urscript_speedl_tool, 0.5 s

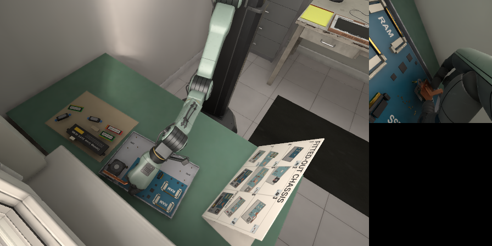R -133 812 281, -45 87 21, -46 -2 -89, 15, tips 22 33 129, 24 79 131, 8 54 75, -14 52 68. Base. Camera 836, 6 82 56, 100 -7 0

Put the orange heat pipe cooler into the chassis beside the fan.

speedl(in_tool([0.006, 0.002, 0.013, 0.00, 0.00, 0.04]), a=5)
rq_move(255)
set_thumb([0.000, 0.000, 0.000])
set_index([0.000, 0.000, 0.000])
set_middle([0.000, 0.000, 0.000])
set_ring([0.000, 0.000, 0.000])
set_base([0.000, 0.000, 0.000])
